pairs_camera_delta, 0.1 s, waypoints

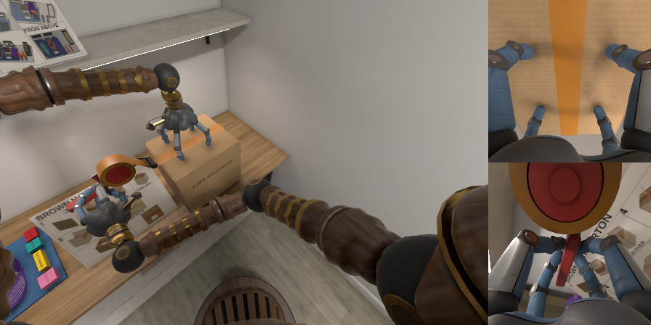R -515 104 660, -68 -57 46, -28 78 55, 21, tips 0 -20 175, 18 10 174, -1 21 176, -20 -7 175. L -245 -91 813, 0 62 78, -100 -4 3, 156, tips 0 88 179, 88 0 179, 1 -88 178, -87 0 179. Base. Camera 906, 0 -62 -78

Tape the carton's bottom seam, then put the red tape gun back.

R: position x=+2 y=-2 z=+0 rotation rx=-3.8 ry=-3.1 rz=+2.5 grip=-14 thumb thumb_x=+3 thumb_y=+22 thumb_z=-15 index index_x=-20 index_y=-27 index_z=-15 middle middle_x=-15 middle_y=-30 middle_z=-22 ring ring_x=+27 ring_y=+25 ring_z=-18 | L: position x=+0 y=+2 z=+2 rotation rx=+0.1 ry=+0.0 rz=+0.0 grip=-1 thumb thumb_x=+0 thumb_y=+0 thumb_z=+0 index index_x=+0 index_y=+1 index_z=+0 middle middle_x=+0 middle_y=+0 middle_z=+0 ring ring_x=-1 ring_y=-1 ring_z=+0 | base forward=+0 left=+0 turn_left=+0.0
